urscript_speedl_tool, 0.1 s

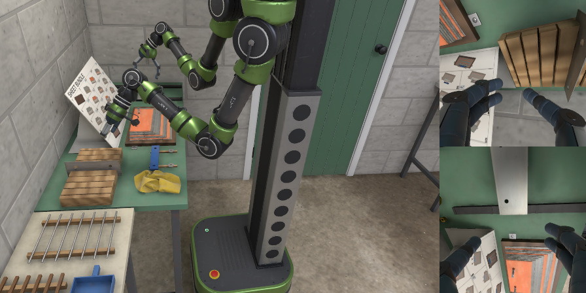R -352 636 1592, -12 98 -16, 98 14 13, 91, tips 0 -55 145, 12 53 147, -12 53 147. L -390 642 1028, -46 86 23, -23 13 -96, 28, tips 0 23 146, 12 -22 147, -12 -22 147. Base. Camera 1583, 3 56 83, 100 -5 0

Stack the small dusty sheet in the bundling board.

speedl(in_tool([0.170, -0.022, 0.103, -0.28, 0.23, 0.06]), a=5) # right
rq_move(70) # right
set_thumb([0.000, 0.000, 0.000]) # right
set_index([0.000, 0.000, 0.000]) # right
set_middle([0.000, 0.000, 0.000]) # right
speedl(in_tool([-0.007, 0.180, -0.031, -0.52, -0.30, -0.43]), a=5) # left
rq_move(197) # left
set_thumb([0.000, 0.000, 0.000]) # left
set_index([0.000, 0.000, 0.000]) # left
set_middle([0.000, 0.000, 0.000]) # left
set_base([0.000, 0.000, 0.00])
